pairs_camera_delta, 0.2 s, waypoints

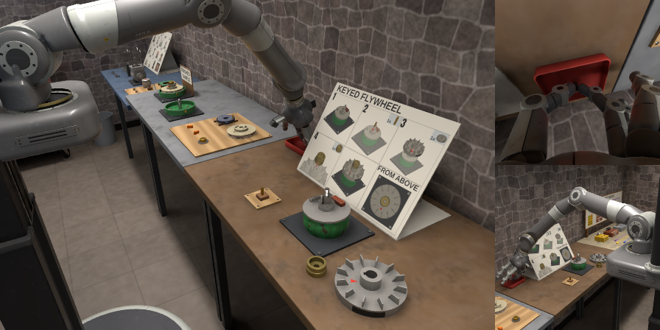R 202 -93 1351, 28 63 73, -37 -63 68, 3, tips 0 -16 175, 30 99 174, 0 10 178, -30 94 176. Base. Camera 606, -6 -88 -47

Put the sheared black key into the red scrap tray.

position x=+0 y=-1 z=+0 rotation rx=+0.0 ry=+0.0 rz=-0.1 grip=+5 thumb thumb_x=+0 thumb_y=-3 thumb_z=+0 index index_x=+0 index_y=+2 index_z=-1 middle middle_x=+0 middle_y=+3 middle_z=+0 ring ring_x=+0 ring_y=+0 ring_z=+0 | base forward=+0 left=+0 turn_left=+0.0
